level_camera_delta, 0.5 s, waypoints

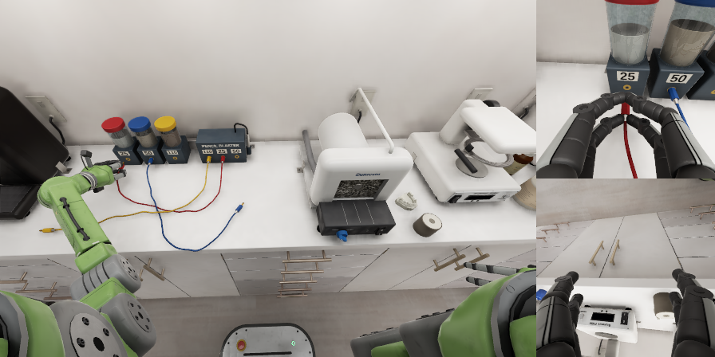R 612 597 161, 15 88 44, -99 13 8, 126, tips 18 -74 147, 18 74 147, -18 74 147, -18 -74 147. L -569 608 547, -5 53 85, 100 0 6, 0, tips 18 4 145, 18 -5 145, -18 -9 146, -18 9 146. Base. Camera 676, 0 78 63, 100 0 0

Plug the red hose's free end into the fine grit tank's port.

R500500500500500500500r500500500 L500509507500502499500t500471480i500541467m500543467r500457466 B500500500
